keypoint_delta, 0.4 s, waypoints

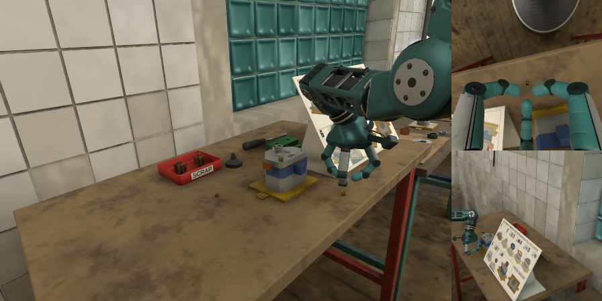R 260 309 583, 0 100 0, -100 0 3, 22, tips 0 -19 137, 17 10 136, -17 10 136. Base. Camera 346, -3 34 94, 100 8 0

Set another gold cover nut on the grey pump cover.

R500517500504501500495501500t500500499i500500500m500500500 B500500500
